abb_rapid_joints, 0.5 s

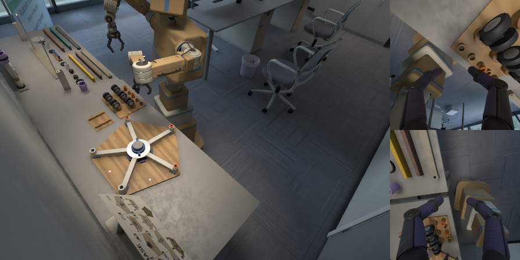R joints 133 57 -128 129 -75 16 -28, 302 -363 189, 0 0 -100, -100 -9 0, 46, tips 0 -31 146, 0 31 147. L joints 95 14 -102 119 -67 1 -15, 262 70 104, -10 -18 -98, 87 -50 0, 52, tips 0 35 146, 0 -34 146. Torso joints 503. Base. Camera 561 1173 1067, -37 -53 -76, -87 48 9
T_ROB_R: MoveAbsJ [133.2,57.0,-128.2,128.9,-75.3,15.8,-28.4], vmax, fine, tool0;
T_ROB_R: g_MoveTo 45.7;
T_ROB_R: Set_thumb [0.0,-31.3,146.3];
T_ROB_R: Set_index [0.0,31.1,146.9];
T_ROB_L: MoveAbsJ [95.3,13.6,-101.8,119.2,-67.2,1.3,-15.0], vmax, fine, tool0;
T_ROB_L: g_MoveTo 51.9;
T_ROB_L: Set_thumb [0.0,34.7,146.3];
T_ROB_L: Set_index [0.0,-33.8,146.5];
Set_torso [503.1];
Set_base [0.0,0.0,0.0];

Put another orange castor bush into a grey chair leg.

T_ROB_R: MoveAbsJ [133.3,57.4,-128.4,128.8,-75.4,15.7,-28.9], vmax, fine, tool0;
T_ROB_R: g_MoveTo 45.6;
T_ROB_R: Set_thumb [0.0,-31.4,146.2];
T_ROB_R: Set_index [0.0,30.9,146.9];
T_ROB_L: MoveAbsJ [95.3,13.2,-101.7,119.1,-67.2,1.3,-14.7], vmax, fine, tool0;
T_ROB_L: Set_thumb [0.0,34.9,146.3];
T_ROB_L: Set_index [0.0,-34.2,146.6];
Set_base [29.0,-19.2,-10.1];
